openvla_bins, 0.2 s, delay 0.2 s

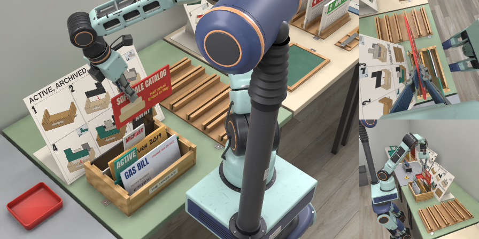R -142 -71 1482, 34 53 78, 71 40 -58, 5. Base. Camera 1237, 0 -73 -68

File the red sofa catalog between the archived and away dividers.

118 156 137 126 130 127 0 128 128 128
